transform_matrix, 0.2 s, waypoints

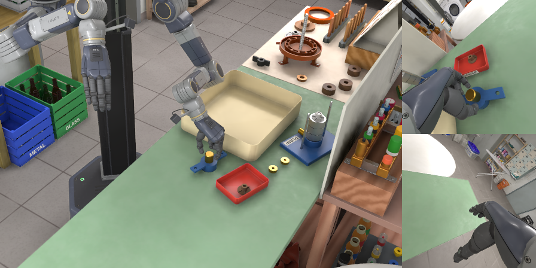R 573 -56 394, 0 0 -100, 100 0 0, 96, tips 15 -12 123, 21 106 124, 4 106 125, -13 107 122, -28 104 102. L 501 279 60, 0 0 -100, -68 -73 0, 26, tips 15 -18 124, 15 -75 125, 7 -43 74, -10 -40 66, -22 -39 60. Base. Camera 1816 -83 1268, -75 19 -64, 21 98 5
right matrix: 0.000 1.000 -0.002 0.573 1.000 0.000 -0.002 -0.056 -0.002 -0.002 -1.000 0.394; gripper: 0.096; thumb: 0.015 -0.012 0.123; index: 0.021 0.106 0.124; middle: 0.004 0.106 0.125; ring: -0.013 0.107 0.122; little: -0.028 0.104 0.102
left matrix: 0.734 -0.679 -0.001 0.501 -0.679 -0.734 -0.003 0.279 0.001 0.003 -1.000 0.060; gripper: 0.026; thumb: 0.015 -0.018 0.124; index: 0.015 -0.075 0.125; middle: 0.007 -0.043 0.074; ring: -0.010 -0.040 0.066; little: -0.022 -0.039 0.060
base: 0.000 0.000 0.000

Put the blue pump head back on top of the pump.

right matrix: 0.000 1.000 -0.001 0.573 1.000 0.000 -0.001 -0.056 -0.001 -0.001 -1.000 0.394
left matrix: 0.734 -0.679 -0.001 0.501 -0.679 -0.734 -0.004 0.279 0.002 0.003 -1.000 0.054; gripper: 0.027; little: -0.021 -0.039 0.059
